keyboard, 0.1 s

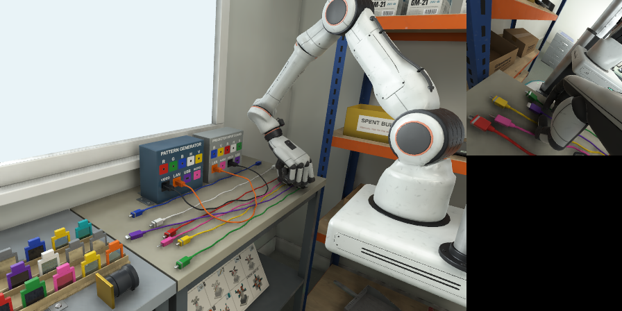R 242 428 1023, 5 100 6, 78 0 -63, 5, tips 24 47 155, 25 85 156, 9 62 105, -14 57 94, -30 55 84. Base. Camera 427, 2 30 95, 100 -6 0

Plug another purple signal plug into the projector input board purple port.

> f2
